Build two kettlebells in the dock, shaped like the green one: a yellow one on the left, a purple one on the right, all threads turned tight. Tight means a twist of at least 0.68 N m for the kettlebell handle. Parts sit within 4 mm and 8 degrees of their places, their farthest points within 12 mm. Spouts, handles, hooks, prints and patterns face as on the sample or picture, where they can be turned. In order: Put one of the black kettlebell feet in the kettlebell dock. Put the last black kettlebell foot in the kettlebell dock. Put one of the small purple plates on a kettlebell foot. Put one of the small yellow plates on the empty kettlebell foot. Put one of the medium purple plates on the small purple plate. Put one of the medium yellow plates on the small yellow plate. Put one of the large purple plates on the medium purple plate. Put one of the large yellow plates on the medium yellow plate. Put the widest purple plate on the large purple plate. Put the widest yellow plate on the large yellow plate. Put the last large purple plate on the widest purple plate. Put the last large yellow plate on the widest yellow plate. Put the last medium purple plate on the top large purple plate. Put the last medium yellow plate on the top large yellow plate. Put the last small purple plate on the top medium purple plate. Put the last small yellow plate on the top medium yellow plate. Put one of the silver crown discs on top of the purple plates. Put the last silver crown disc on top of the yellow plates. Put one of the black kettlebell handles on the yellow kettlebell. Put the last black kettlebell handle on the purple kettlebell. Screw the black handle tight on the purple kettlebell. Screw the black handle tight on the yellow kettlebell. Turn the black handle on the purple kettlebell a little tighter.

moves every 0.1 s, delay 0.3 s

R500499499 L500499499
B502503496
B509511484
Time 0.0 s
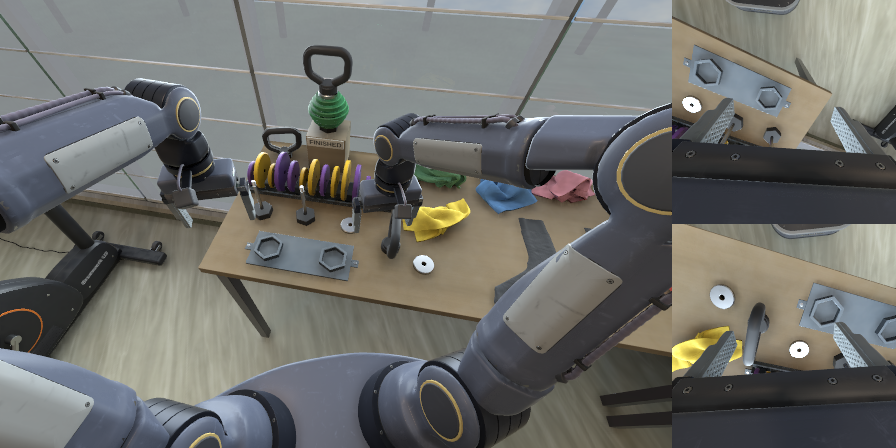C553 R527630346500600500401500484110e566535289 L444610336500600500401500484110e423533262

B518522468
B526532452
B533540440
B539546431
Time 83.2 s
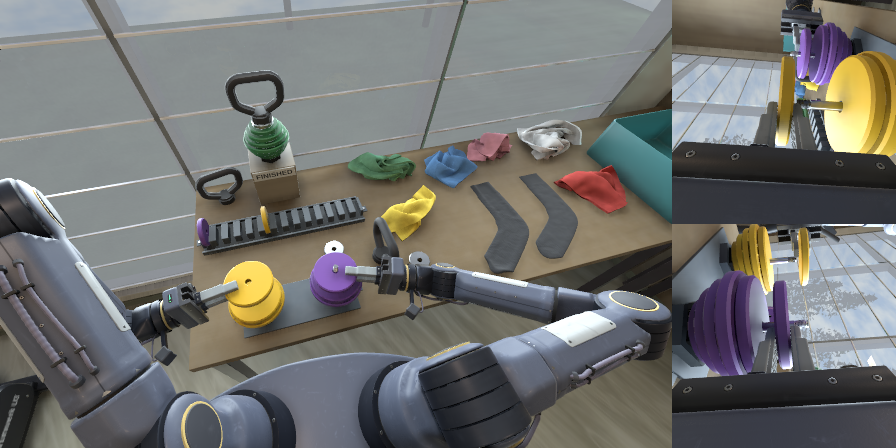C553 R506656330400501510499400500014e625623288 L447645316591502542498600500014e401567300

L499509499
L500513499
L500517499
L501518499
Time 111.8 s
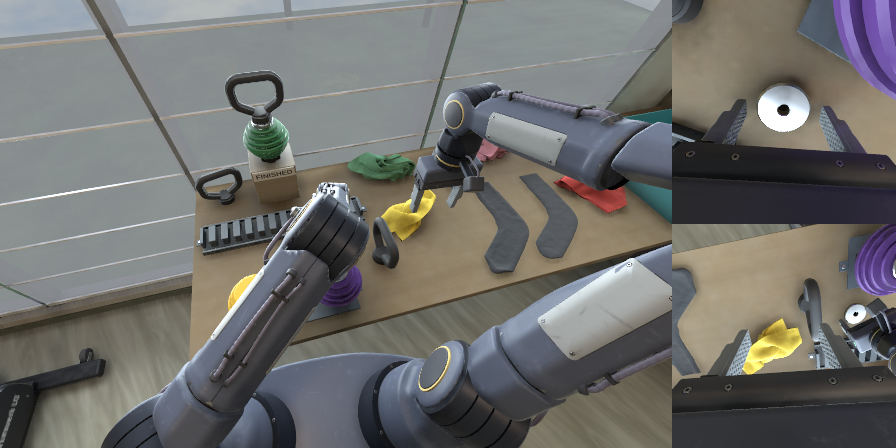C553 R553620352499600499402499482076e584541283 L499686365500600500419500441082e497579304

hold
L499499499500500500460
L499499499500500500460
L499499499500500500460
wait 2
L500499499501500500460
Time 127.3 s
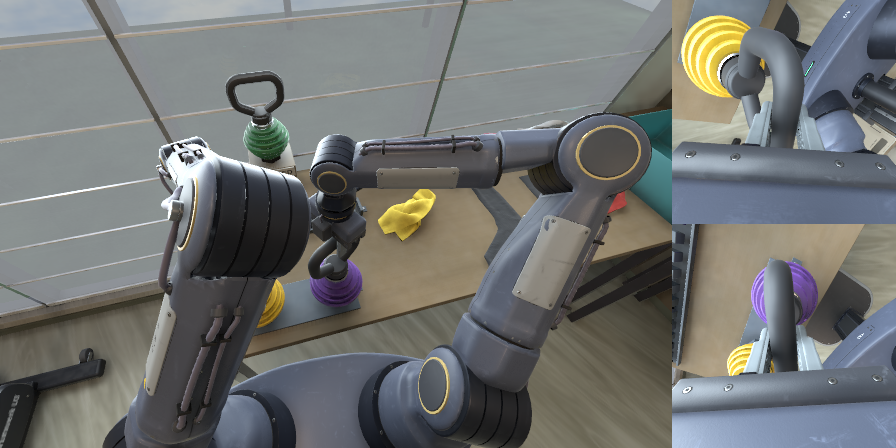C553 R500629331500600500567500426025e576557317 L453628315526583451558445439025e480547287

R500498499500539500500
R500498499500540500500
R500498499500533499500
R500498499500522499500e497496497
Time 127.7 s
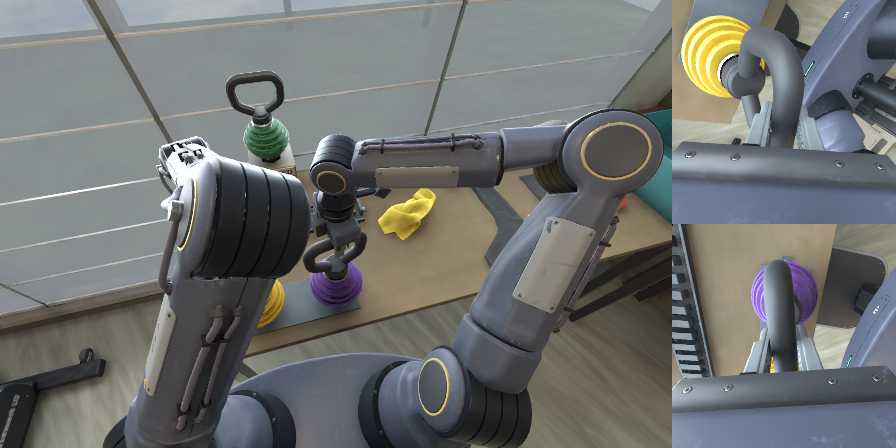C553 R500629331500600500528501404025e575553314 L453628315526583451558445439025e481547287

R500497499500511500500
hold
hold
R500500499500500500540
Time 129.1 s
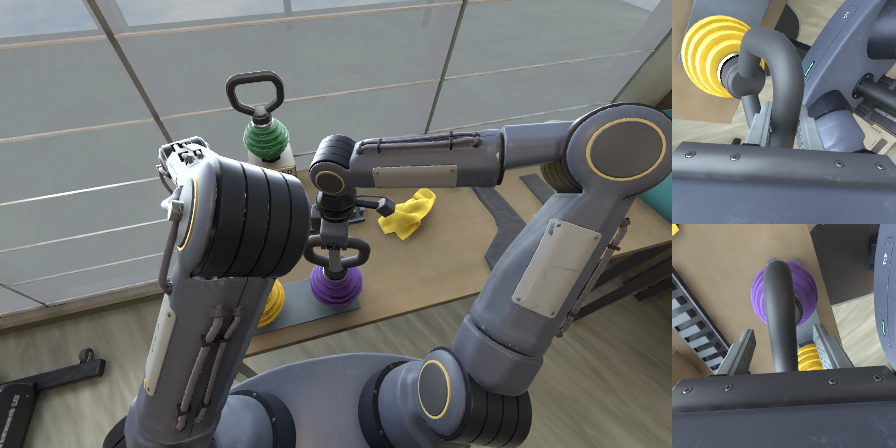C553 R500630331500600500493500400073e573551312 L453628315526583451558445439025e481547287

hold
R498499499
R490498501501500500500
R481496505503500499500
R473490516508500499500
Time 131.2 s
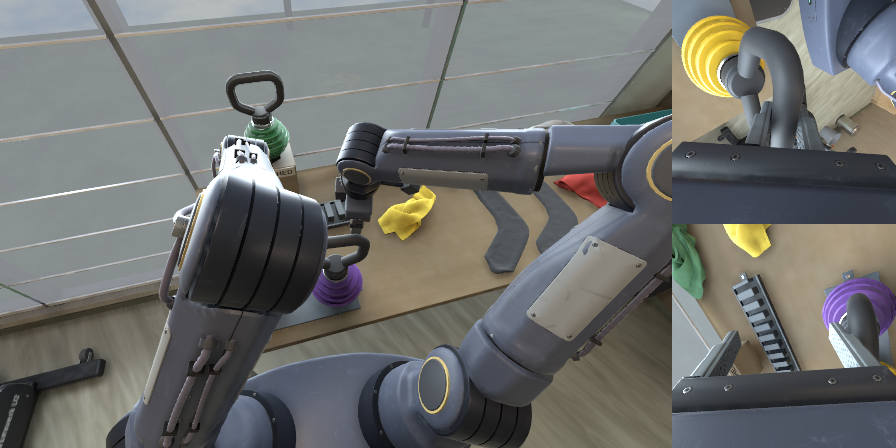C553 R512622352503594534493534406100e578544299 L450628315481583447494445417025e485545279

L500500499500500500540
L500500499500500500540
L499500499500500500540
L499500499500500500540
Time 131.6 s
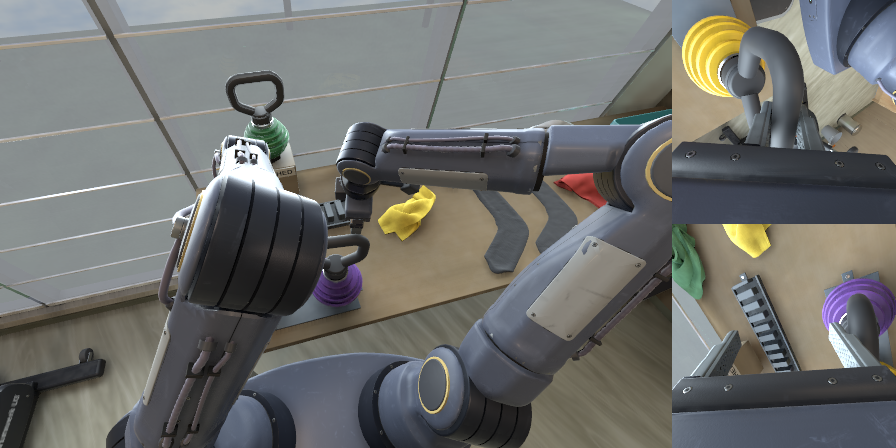C553 R512622352503594534493534406099e578544299 L450628315480583447494445416034e485545279

L500500499500500500537
hold
hold
hold
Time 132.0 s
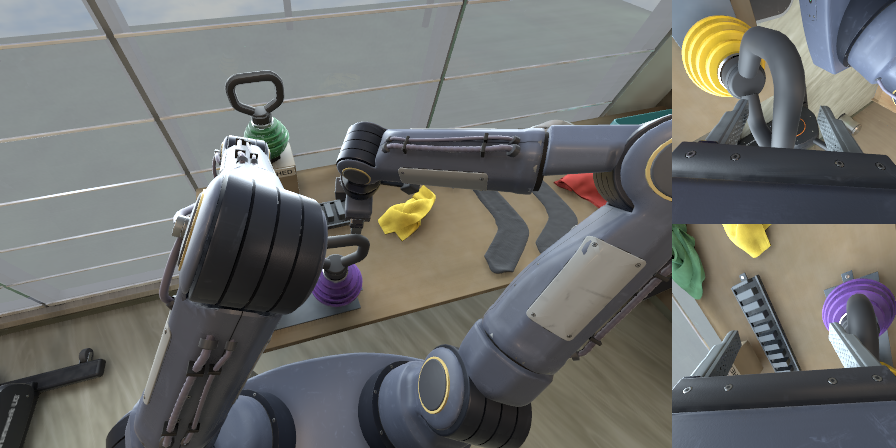C553 R512622352503594534493534406100e578544299 L450629315480583447494445417092e485545279

L501499498501500499500
L508499497505500498500e502495488
L517498495511501495500e501489474
L522495493520501491500e493479453
R500500496 L523492490526502489500
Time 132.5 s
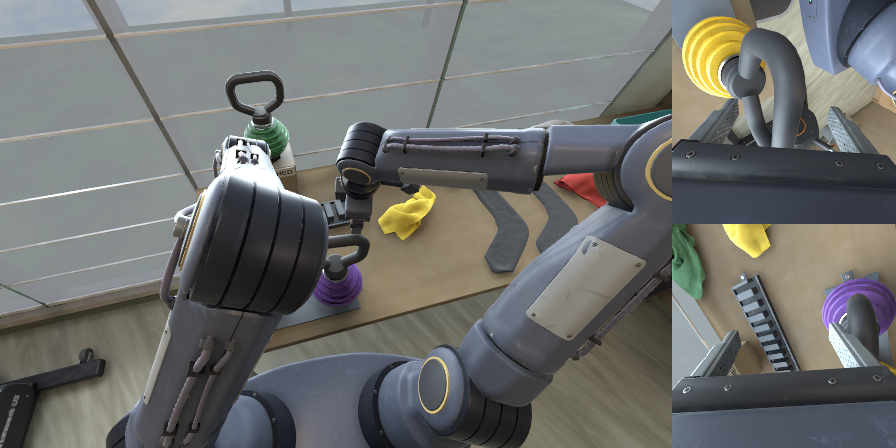C553 R512622352503594534493534406100e578544299 L451629315481583448493446416100e485545277

R504500488 L521490482522502489500
R507500476 L515490473512501492500
R502500460 L501489461498500497500
R491500449 L484489453487500501500
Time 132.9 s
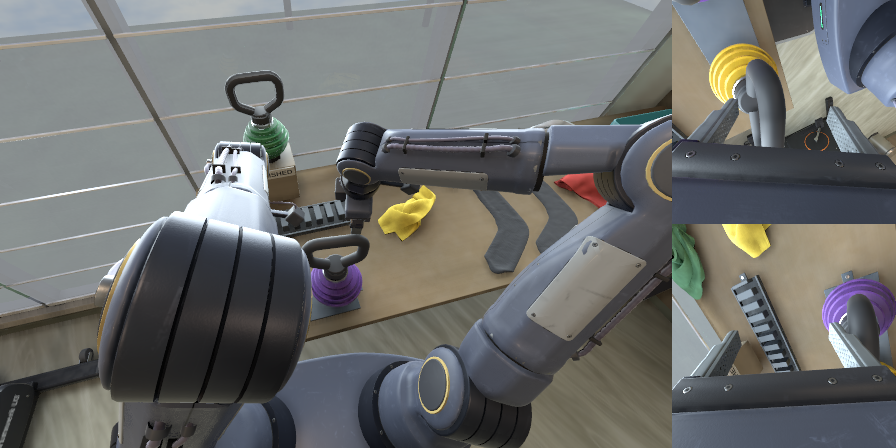C553 R512622352503594534493534406099e578544298 L460626312491596474486473405100e479535255

R473500453e489496503 L465492461487500502500
R456499469 L451496477492500501500
R446500492 L447499502
R447500514 L451500522
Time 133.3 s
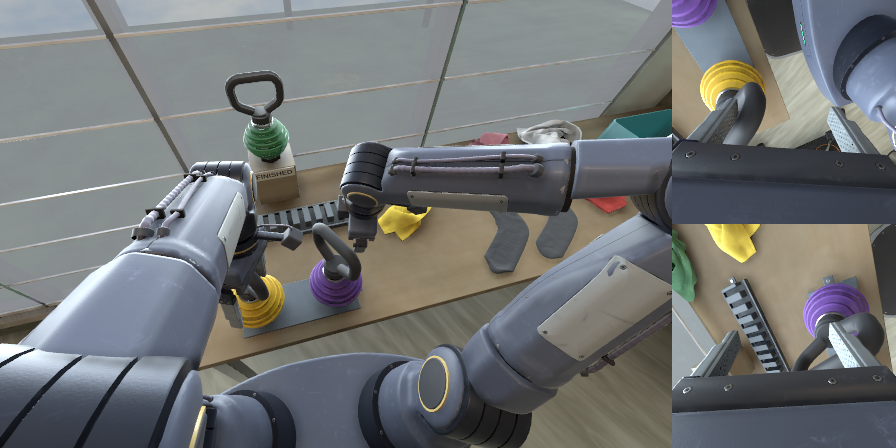C553 R511622336503594535493535407099e576539290 L458623297495595470485470406101e471532244

R460499536 L467501540
R478499549e484519532 L487501550
R505499552e504515517 L512501551
R527499546e521508503 L532501542
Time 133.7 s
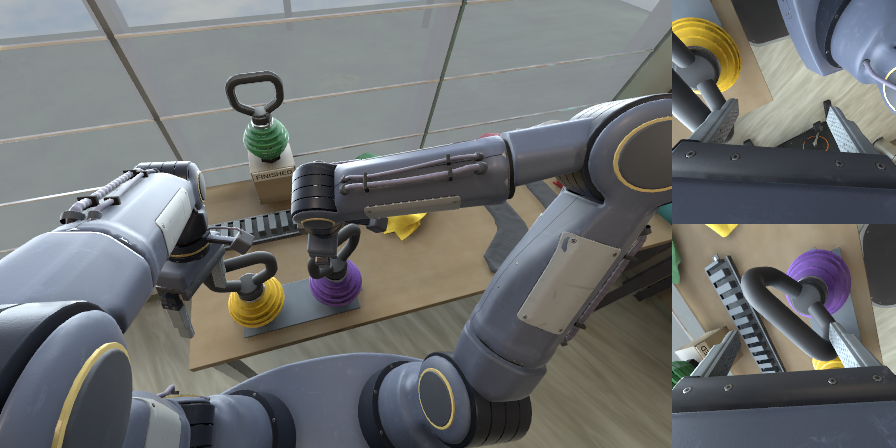C553 R492623336503594534494534406100e563545310 L439622300495594466484466407100e465531256

R547498528 L548500523
R555498506 L554499501
R552499480 L550499477
R541501461 L537499460e508494459
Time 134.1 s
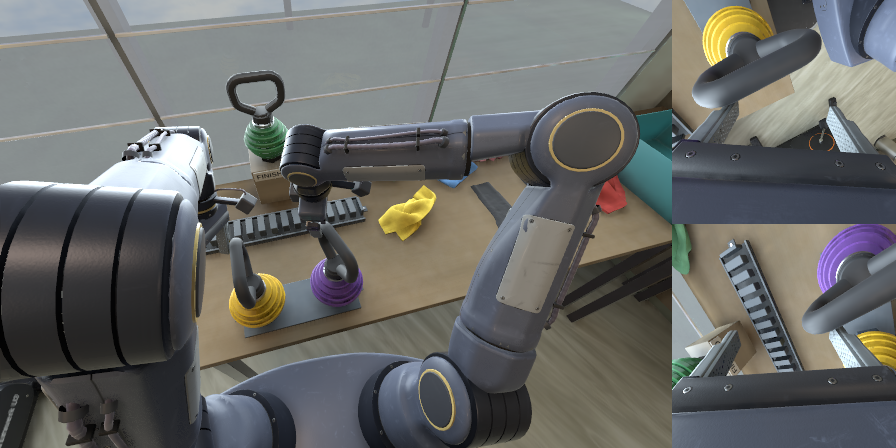C553 R495622355503594534493534406100e569549312 L445622318494594466485465407100e473536269

R518501449 L514499450e494491453
R496502445 L492499448e480489454
R471502454 L470500457e470489466
R454500470 L454500472e469491482
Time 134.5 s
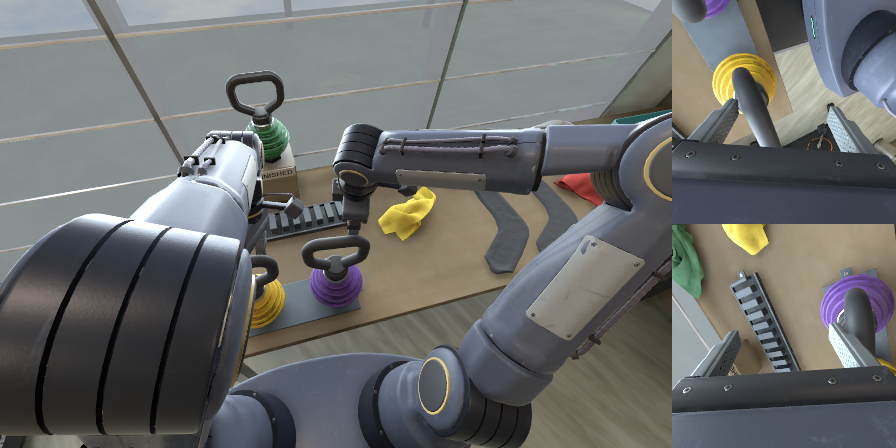C553 R513622347502594535492535406099e578541291 L462622308494594466485466407101e475534254

R445500494 L447500495
R448500516 L449500516
R462500537 L462500536
R481499549e486519531 L479501548
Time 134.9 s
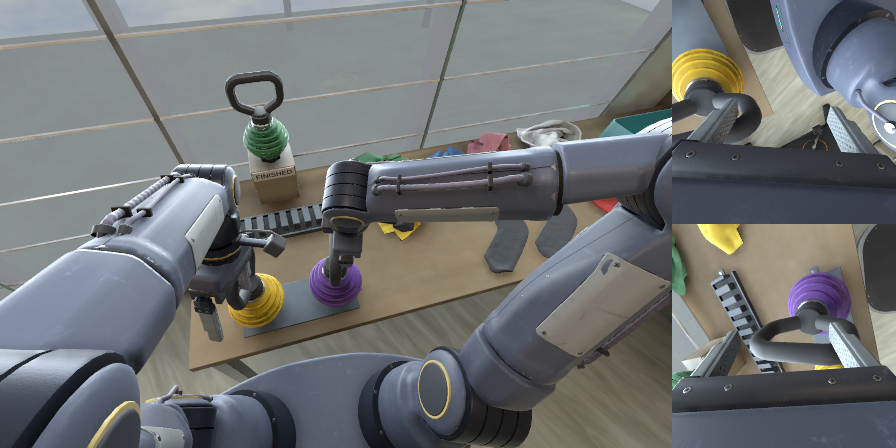C553 R501622332503594535493535406100e569542301 L449622294495594467484466407101e463530246

R507499552 L504501551
R530499545 L525501546
R548499526 L544500529
R555498504 L553500508
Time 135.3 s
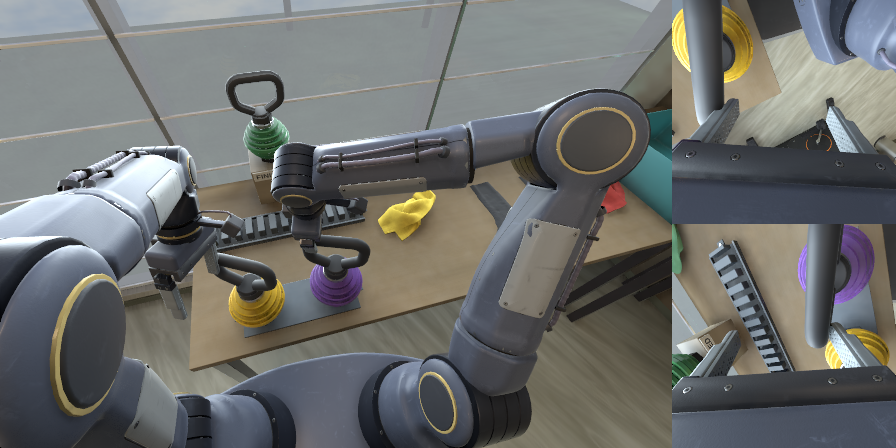C553 R489622347503594534494534406101e563549315 L437622309495594467484466407100e464532264

R551498478e535483455 L552499483
R540500460 L542499465
R518501452 L521499452e496490455
R499501452 L499499447e483489453
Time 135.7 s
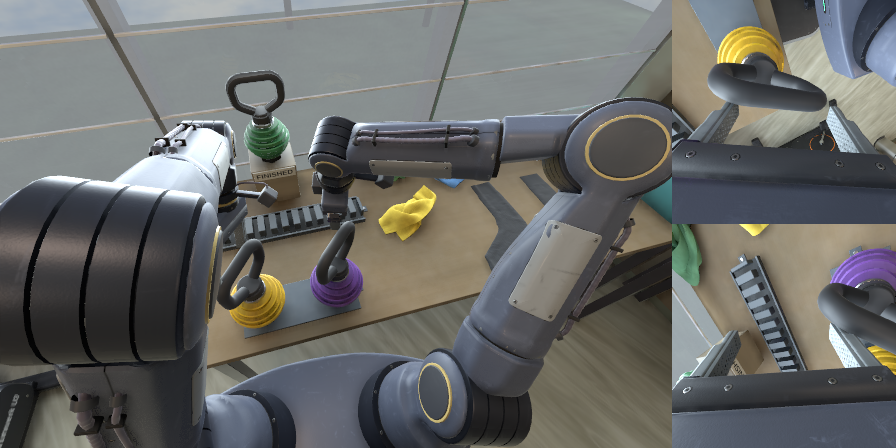C553 R507622355502594534493534406100e577545302 L454622317494594466485465407100e474535265

R485501460 L476500453
R477499470 L458499465
R474499481 L449499488
R475500488 L449500509
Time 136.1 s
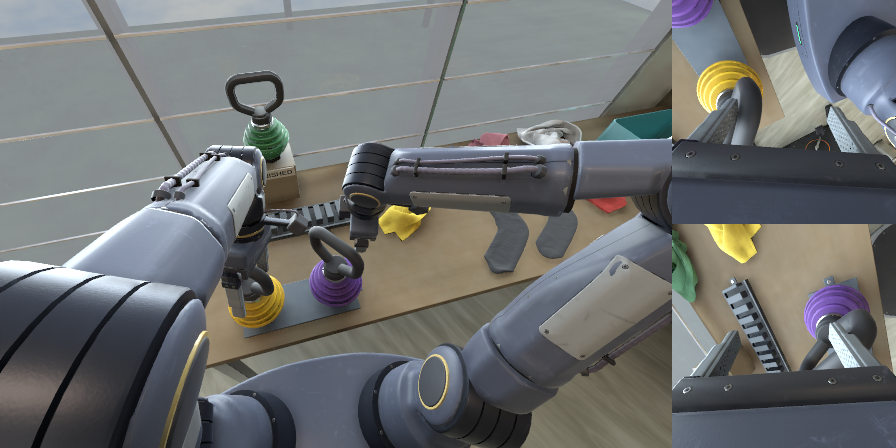C553 R512622337503594535493535406100e578539289 L460622299494594467485466407101e467531247

R480501495497499500500 L458500530
R485502499494497501500 L472500543
R491506501486494501500 L492500548
R496509502478491501500e506522532 L509500544
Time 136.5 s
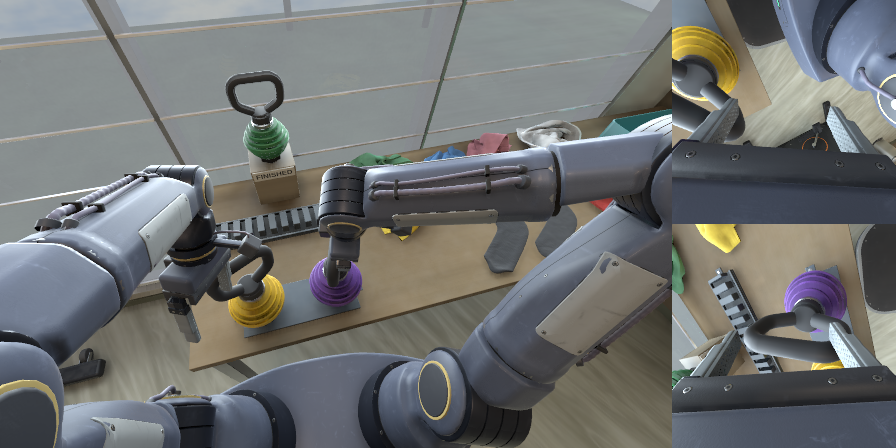C553 R503622330503594535494535406100e573541297 L441622297495594466484466407100e458529252

R499510502477490500500 L521501534
R501509501482492500500 L525500523
R501504498491495500500 L526499511
L524499505
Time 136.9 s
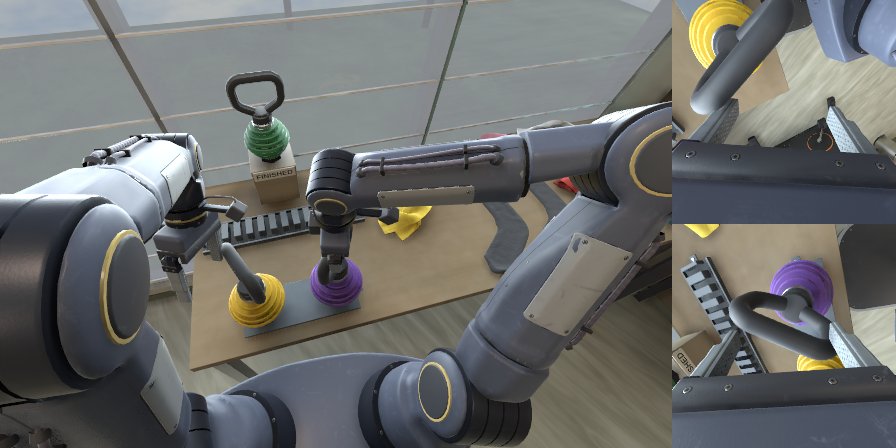C553 R500625331500599512503512401100e574548309 L440622315494594466485465407100e465533269

R500499498500500500500 L519501501503499499500
L514503499507497499500
L507506497515493498500
L502509496522491497500e489489460
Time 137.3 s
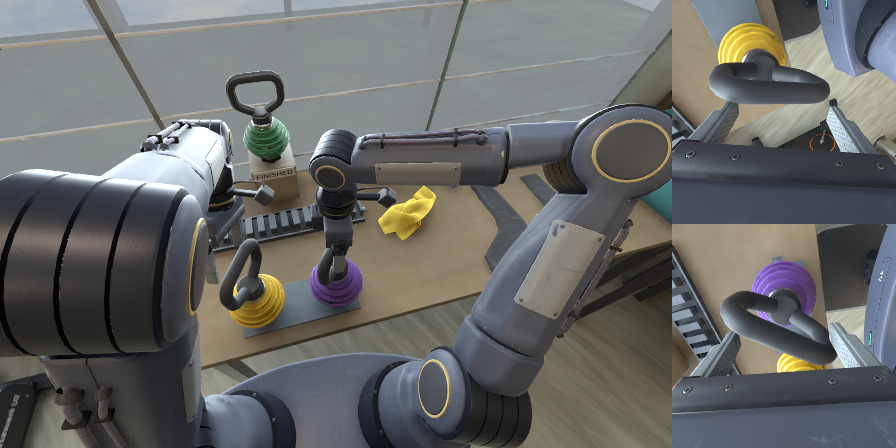C553 R500627331500600500509500400100e574551311 L449622319494594466485466407100e469535269

L499510496522491498500e489490461
L499508498517492499500e492494470
R500500500 L500504500510495500500
hold
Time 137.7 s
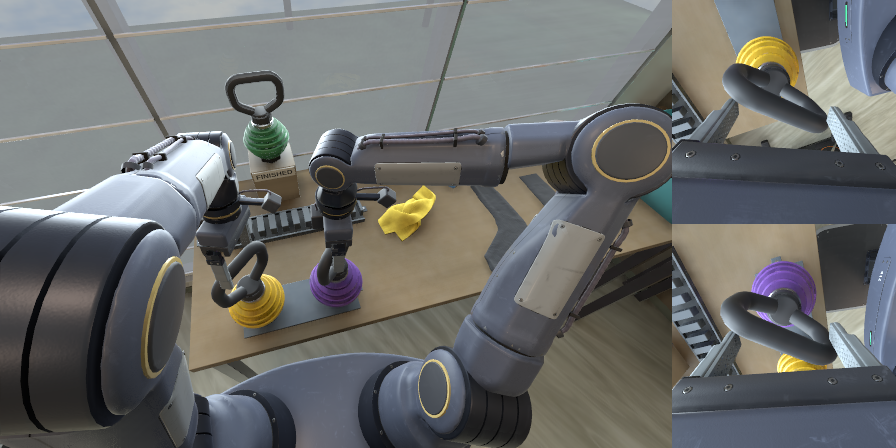C553 R500627331500600500509500400100e574551312 L452625319499599488494488401100e466531255

hold
hold
R500499499500504500500 L499499498500506500500
R500499499500510500500 L499499498500512500500
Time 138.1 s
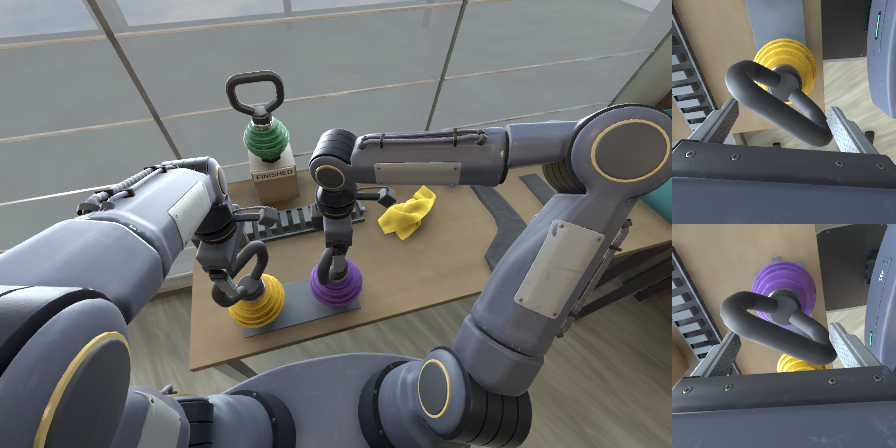C553 R500627331500600500509500400100e574551312 L452627319500600500500500400100e465530251

R500499499500518500500 L500500499500520500500
R499500499500524500500 L500500499500526500500
R500500499500529500500 L500500499500531500500
R500499499500530500500e496494495 L500499499500531500500
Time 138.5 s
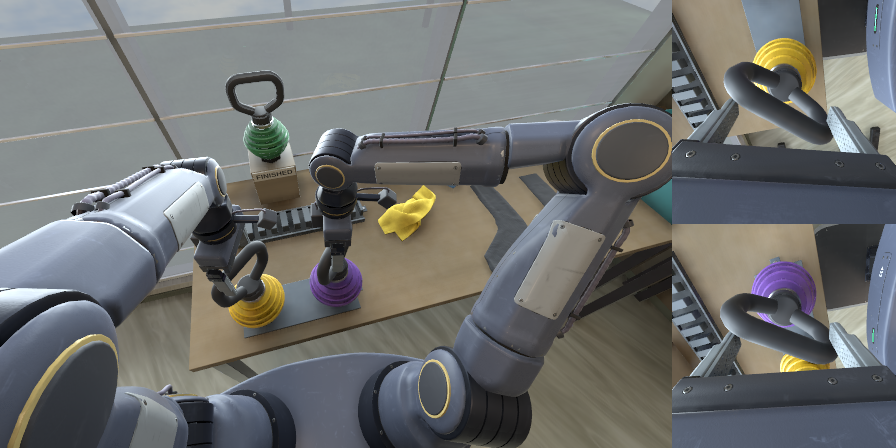C553 R500627331500600500500500400100e574550311 L452627319500600500489500401100e461530251

R500499499500528499500 L500499499500527500500
R500499499500526500500 L500499499500524500500
R500499499500522500500 L500499499500521500500
R500499499500519500500 L500499499500520500500
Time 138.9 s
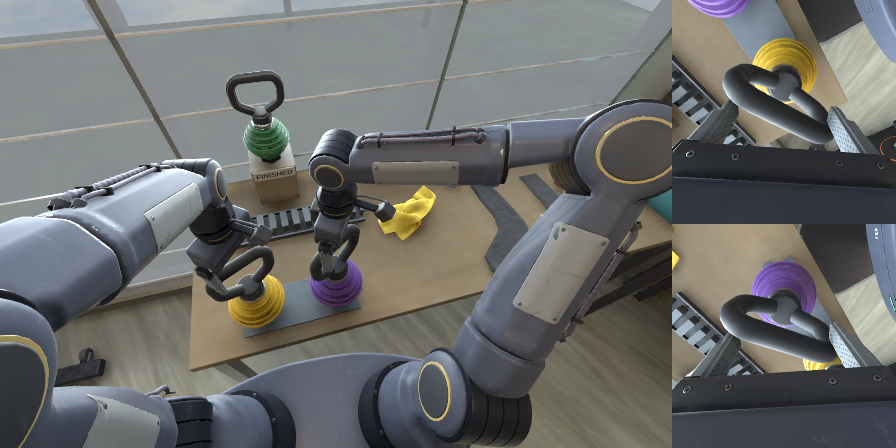C553 R500627331500600500461500408100e572547308 L452627319500600500449500414101e453529251

R500499499500519500500 L499499499500518500500
R500499499500518500500 L499499499500515500500
R500499499500516500500 L500499499500510500500
R500499499500514500500
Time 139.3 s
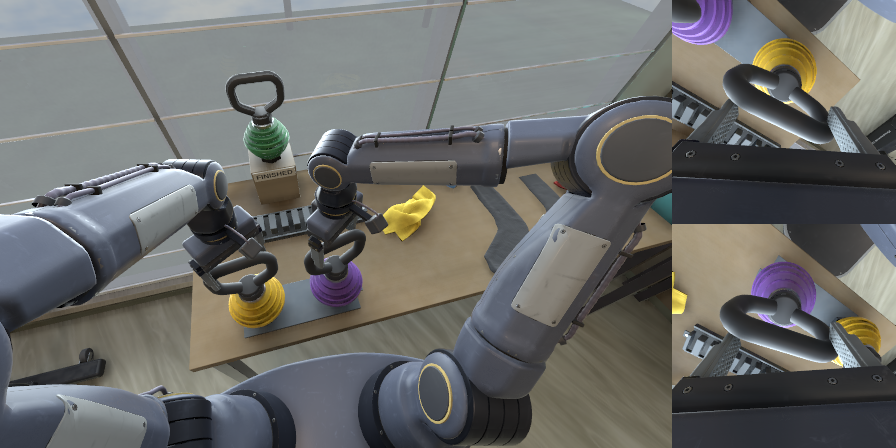C553 R500627331500600500436500423101e571545306 L452627319500600500428500431101e449528251

R500499499500510500500
hold
hold
R500495499500499500500 L499495499500499500500
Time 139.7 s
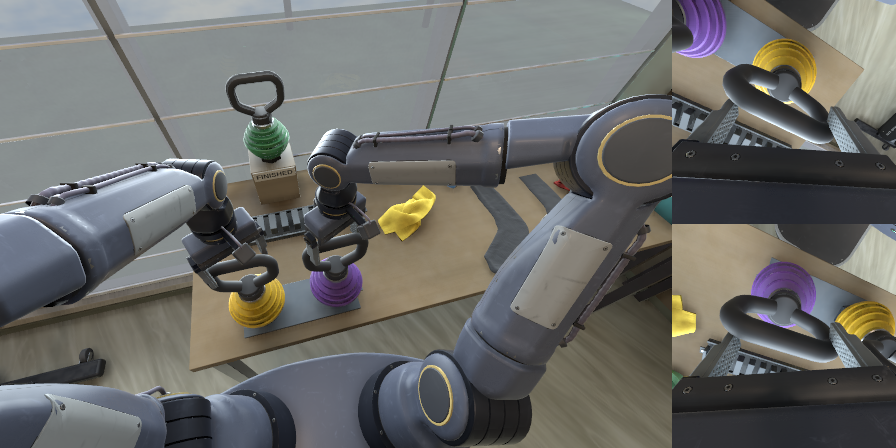C553 R500627331500600500423500436101e570544305 L452627319500600500423500437101e448528251

R500489499500496500500 L499488499500495500500
R501475498501495500500e504498493 L499475499501494500500
R503464498501496500500 L498465497
R514457499500500500500 L489457491500501500500e468502477
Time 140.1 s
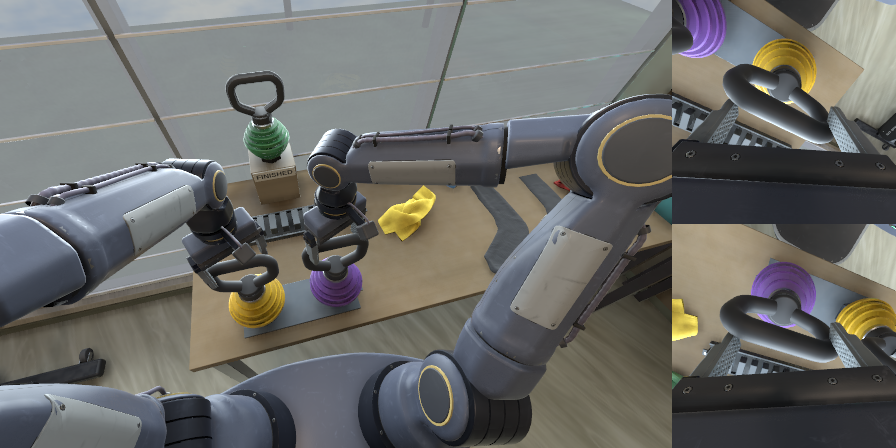C553 R500626331500600500425500434100e570544304 L452626319500600500424500435100e448528250

R525457498500504500500 L479456485500503500500
R527465498500505500500 L477465484500504500500e424515485
R521475498500504499500 L480477487499504500500e411527503
R517482500499503499500 L483483490499503500500e425531510
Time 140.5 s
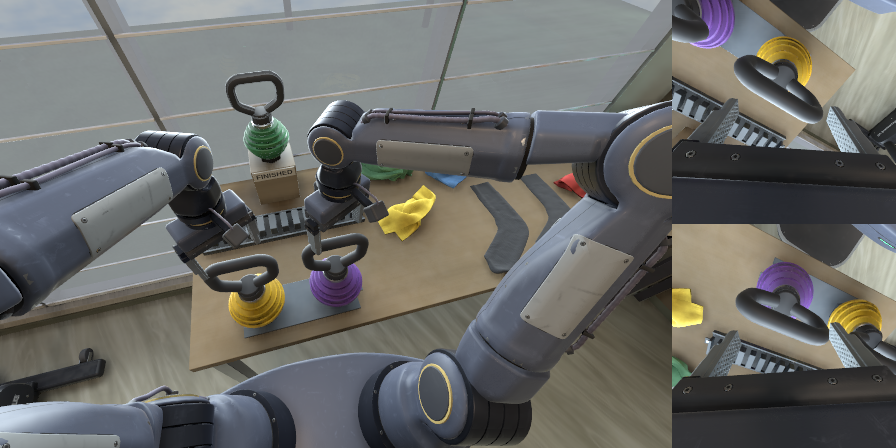C553 R504612331500600500427500432100e574540295 L449611317500600500426500433100e433529241

R517484500500503500500 L483483491500502501500e448527505
R518483498500502500500 L486483490500503501500
R517483498500502500500 L488483489
R512488499500502500500 L491488493500502500500
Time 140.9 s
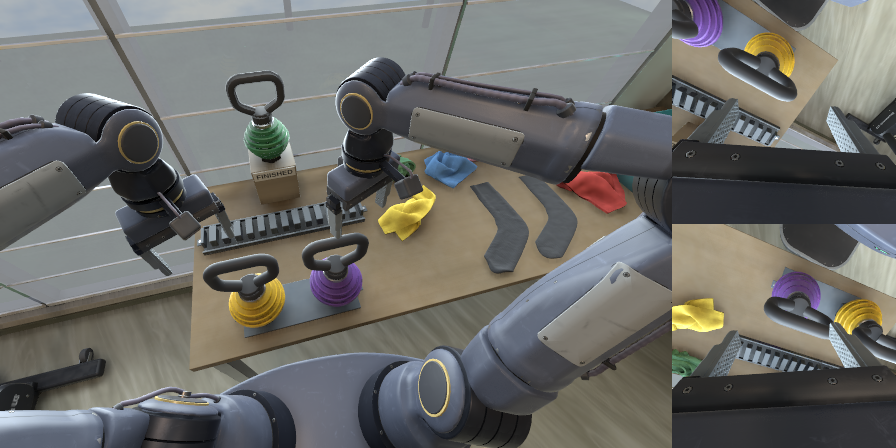C553 R513601331500600500423500436100e577537284 L441601312501600500423501436100e403540243

hold
R502499499 L500499498
hold
hold
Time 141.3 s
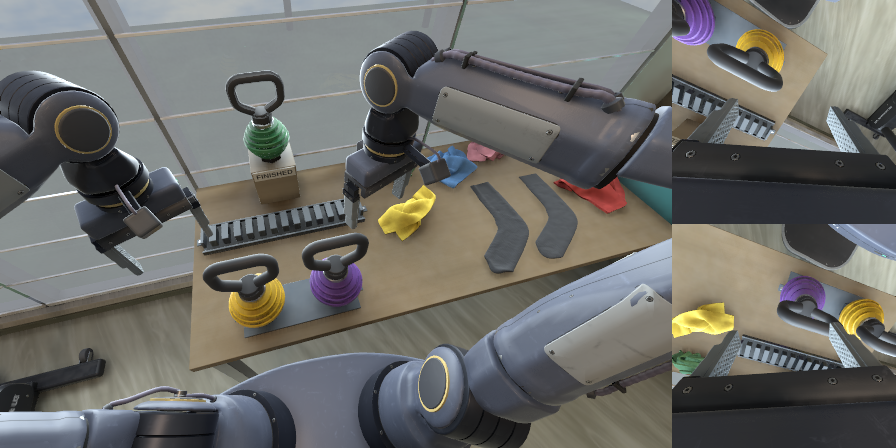C553 R518596331500600500421500439100e577536279 L436596310500600501421501439100e397545242

hold
hold
L502500499
hold
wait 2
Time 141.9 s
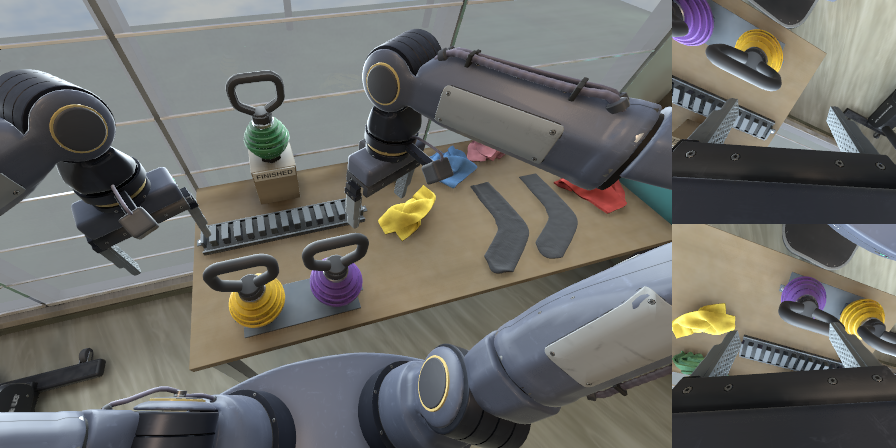C553 R518596331500600500421500439100e577536278 L436596310500600500421500439100e397544242

hold
hold
hold
hold
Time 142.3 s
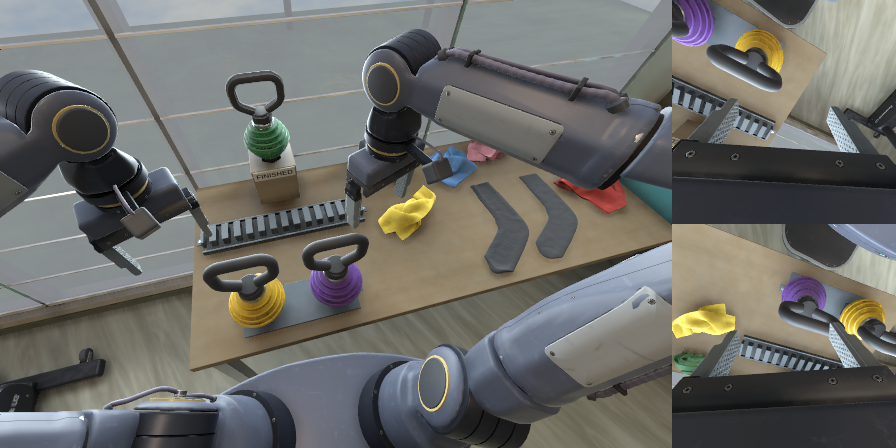C553 R518596331500600500421500439100e577536278 L436596310500600500421500439100e397544242

hold
hold
hold
hold
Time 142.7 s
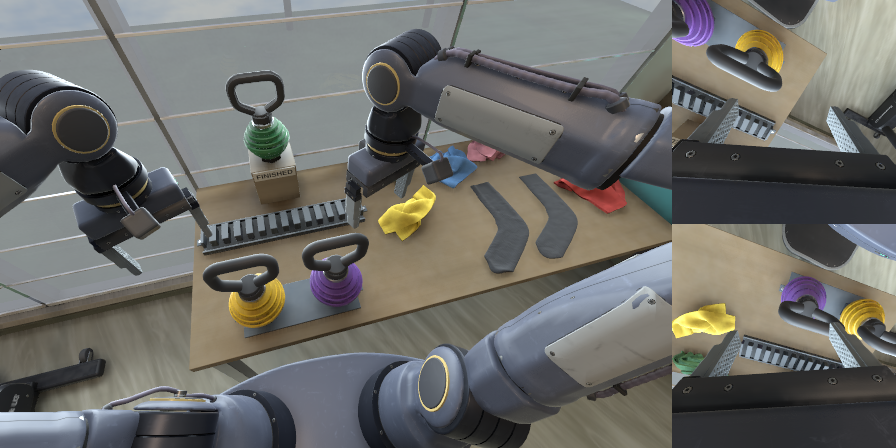C553 R518596331500600500421500439100e577536278 L436596310500600500421500439100e397544242

hold
